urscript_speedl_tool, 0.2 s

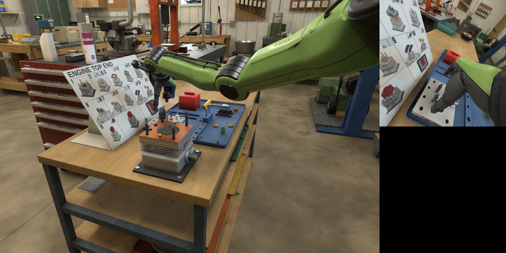R -113 307 893, -17 98 8, 35 -2 94, 60, tips 15 -4 125, 15 97 126, 6 44 74, -10 40 67. Base. Camera 1240, 0 42 91, 100 1 0

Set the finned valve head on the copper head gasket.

speedl(in_tool([0.000, 0.000, 0.000, 0.00, 0.00, 0.00]), a=5)
rq_move(137)
set_thumb([0.001, 0.034, 0.000])
set_index([0.000, -0.038, 0.000])
set_middle([0.000, 0.000, 0.000])
set_ring([0.000, 0.000, 0.000])
set_base([0.000, 0.000, 0.00])
